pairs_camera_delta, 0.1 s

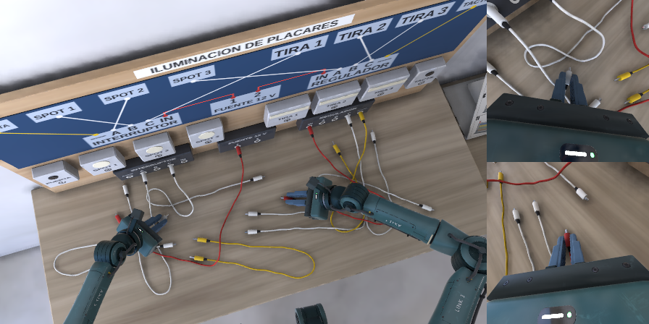R 138 106 1267, -70 7 71, 18 -95 26, 11. L -236 167 1244, 41 -27 87, 76 63 -17, 11. Base. Camera 1269, 0 -27 -96

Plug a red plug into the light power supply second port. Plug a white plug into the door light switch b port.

R: position x=-2 y=-7 z=-18 rotation rx=+0.0 ry=+1.2 rz=+4.4 grip=-10 | L: position x=+0 y=-6 z=-23 rotation rx=+0.0 ry=-0.7 rz=-3.4 grip=-10 | base forward=+0 left=+0 turn_left=+0.0
